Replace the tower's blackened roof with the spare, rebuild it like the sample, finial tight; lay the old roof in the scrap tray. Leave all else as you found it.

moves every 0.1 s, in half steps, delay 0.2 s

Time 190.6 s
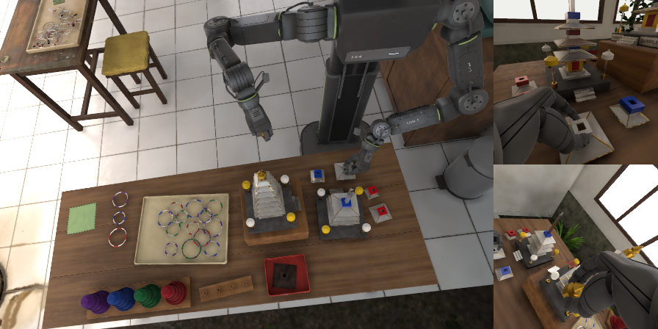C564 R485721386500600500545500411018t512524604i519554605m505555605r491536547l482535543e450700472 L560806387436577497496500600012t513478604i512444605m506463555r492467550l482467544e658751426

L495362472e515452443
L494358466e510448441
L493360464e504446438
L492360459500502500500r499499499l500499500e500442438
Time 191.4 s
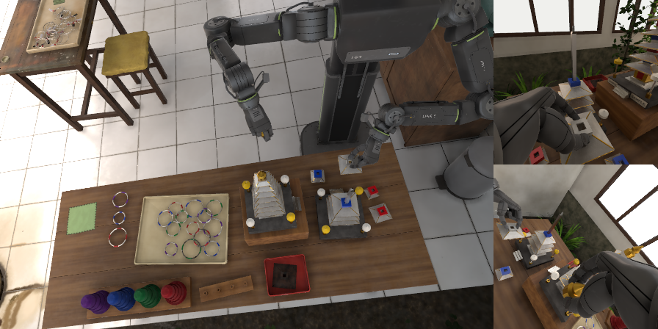C564 R485721386500600500545500411018t512524604i519554605m505555605r491536547l482535543e450700472 L558764376436577497496500600012t513478604i512444605m506462553r491465548l482466543e660736409

L491366443e481424445
L490370436e480424449
L488374431499502502500e475424453
L486382421e474424457
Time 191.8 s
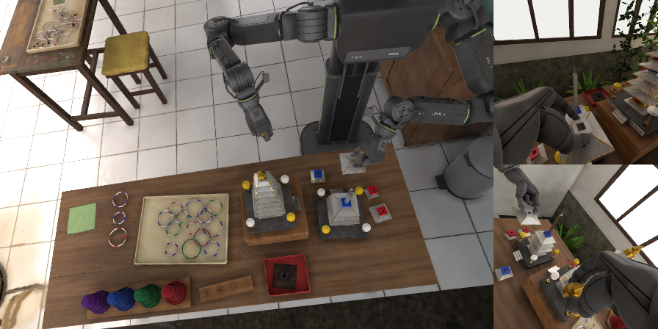C564 R485721386500600500545500411018t512524604i519554605m505555605r491536547l482535543e450700473 L556743367436577497496500600012t513478604i512444605m506462553r491465548l482465543e658725399

L485394409
L484422405
L484462407
L489502422
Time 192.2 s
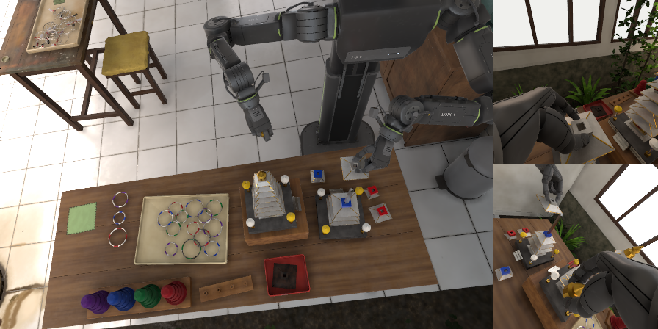C564 R485721386500600500545500411018t512524604i519554605m505555605r491536547l482535543e450700473 L553725354436577498497500600012t513478604i512444605m506462553r491465548l482465543e654713392

Rt500512497i500495499m500493497 L494528447
L498534471
L501526489
L503512499
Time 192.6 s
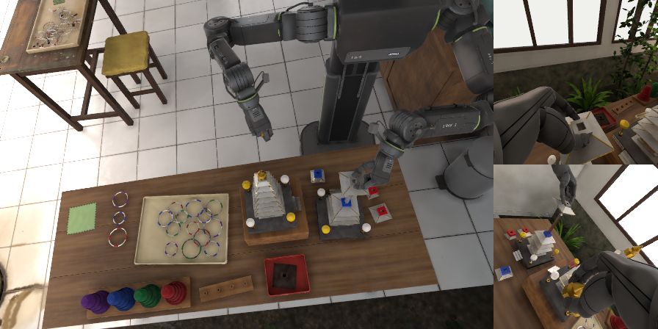C564 R485722386500600500545500411018t512524604i519554605m505555605r491536547l482535543e450700473 L550724342436577498497500600012t513478604i512444605m506462553r491465548l482465543e648709390

hold
hold
hold
hold
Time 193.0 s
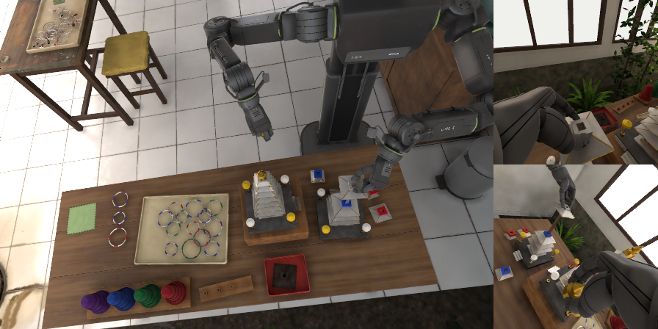C564 R485721386500600500545500411018t512524604i519554605m506555605r491536547l482535543e451700473 L550727341436577498497500600012t513478604i512444605m506462553r491465548l482465543e648711390

hold
L503498503
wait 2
L503504503501500503500
L505510503503498503500
L505518503
L505526503
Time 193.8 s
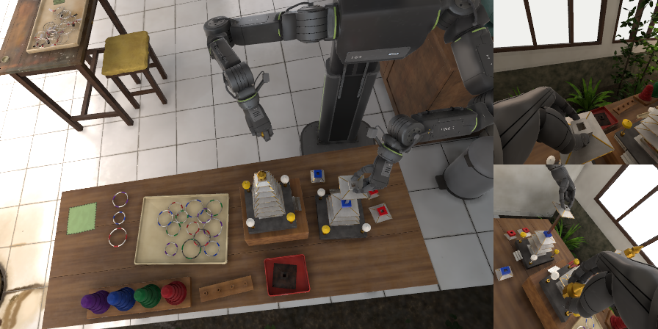C564 R485721386500600500545500411018t512524604i519554605m506555605r491536547l482535543e451700473 L550727341436577498497500600012t513478604i512444605m506462553r491465548l482465543e648711390

L503532503e502514505
Rt502512496 L503540503e502514505
L501554503
L503572503
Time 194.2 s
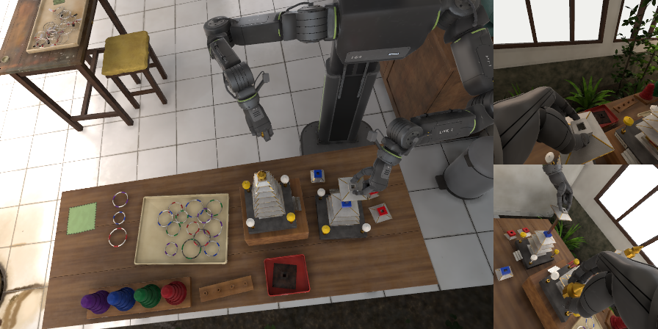C564 R485721386500600500545500411018t512524604i519554605m506555605r491536547l482535543e451700473 L550732341435576498496499600012t513478604i512444605m506462553r491465548l482465543e648714391

L503588503
L503600503
L503604503
L503602503e492546523
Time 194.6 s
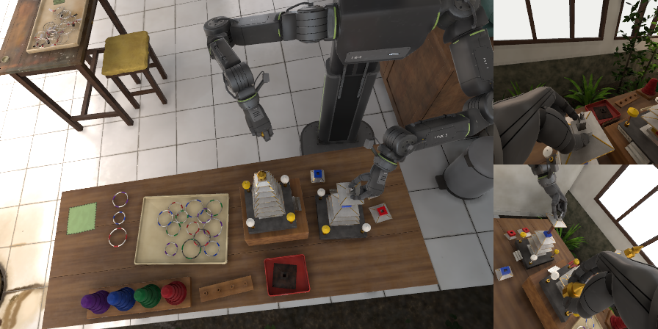C564 R485721386500600500545500411018t512524604i519554605m506555605r491536547l482535543e450700473 L550741341435576498496499600012t512478604i512444605m506462553r491465548l482465543e649719393

L503582503e492536518
L503560503t502490497i502510497r500499499e494524513
L503536503499500502500t501497499i501503499e495514506
Lt500501500i500499500r500501500e497506503
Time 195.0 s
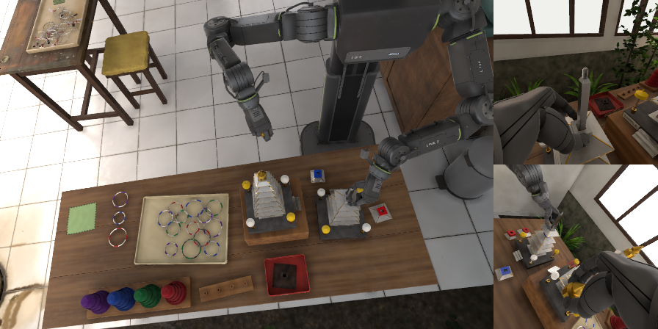C564 R485721386500600500545500411018t512524604i519554605m506555605r491536547l482535543e450700473 L550759341435576498496499600012t512478604i512444605m506462553r491465548l482465543e648726397

Lt500501500i500499500r500501500
L502500501500500500500t500502500i500499500
Lt500503500i500498500
Lt500506500i500495500m500500501r500500501l500500501
Lt500509500i500489500m500501505r500501503l500501503
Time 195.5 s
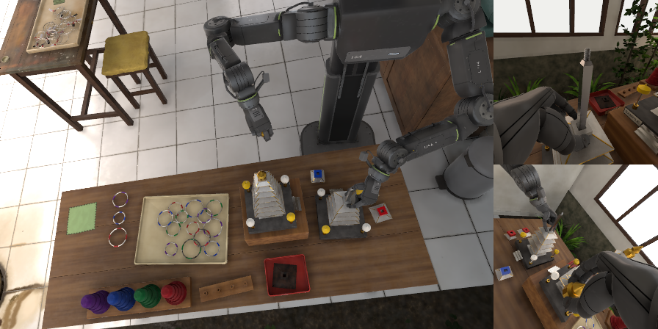C564 R485721386500600500545500411018t512524604i519554605m506555605r491536547l482535543e451700473 L550762341434575498496499600015t512480604i513442605m506462553r491465547l482465543e647728398

L503498503t500507500i500491500m500502506l500501502
Li500496500m499501506r500501505l501501505
L503498503m499500505r500500504
L512490503
